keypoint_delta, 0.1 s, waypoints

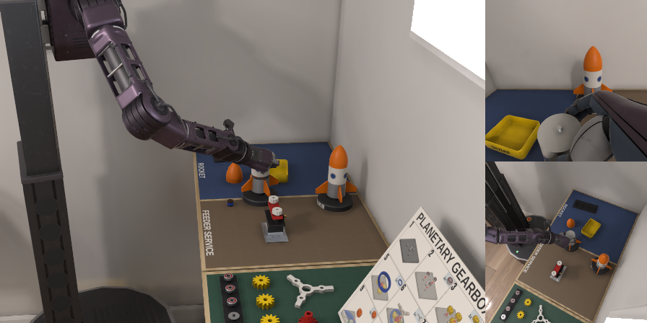R 60 756 1553, 4 70 71, 100 1 -6, 44, tips 13 10 105, 20 66 105, 5 67 105, -9 36 47, -18 35 43. Base. Camera 873, 0 44 90, 100 -1 0

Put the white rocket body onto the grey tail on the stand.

R501510501513502497485502499t504543484i498477494m499478493r500499501l500500500 B500500500
